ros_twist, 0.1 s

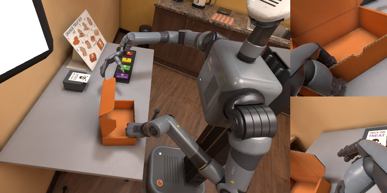R 567 -221 175, -24 82 -51, 97 19 -16, 96, tips 17 -12 122, 29 106 123, 6 107 125, -18 107 121. L 398 55 29, -3 -33 -94, -100 -2 4, 0, tips 17 -38 123, 24 -52 123, 6 -50 123, -13 -48 120. Base. Camera 400 525 804, -4 -69 -73, -99 -7 12

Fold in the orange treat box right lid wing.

right_twist: {linear: {x: 0.037, y: 0.038, z: -0.068}, angular: {x: 0.82, y: -0.21, z: 0.28}}
right_gripper: {position: 0.096}
right_thumb: {thumb_x: 0.000, thumb_y: 0.000, thumb_z: 0.000}
right_index: {index_x: 0.000, index_y: 0.000, index_z: 0.000}
right_middle: {middle_x: 0.000, middle_y: 0.000, middle_z: 0.000}
right_ring: {ring_x: 0.000, ring_y: 0.000, ring_z: 0.000}
left_twist: {linear: {x: 0.000, y: 0.000, z: 0.000}, angular: {x: 0.00, y: 0.00, z: 0.00}}
left_gripper: {position: 0.000}
left_thumb: {thumb_x: 0.000, thumb_y: 0.000, thumb_z: 0.000}
left_index: {index_x: 0.000, index_y: 0.000, index_z: 0.000}
left_middle: {middle_x: 0.000, middle_y: 0.000, middle_z: 0.000}
left_ring: {ring_x: 0.000, ring_y: 0.000, ring_z: 0.000}
cmd_vel: {linear: {x: 0.000, y: 0.000}, angular: {z: 0.00}}
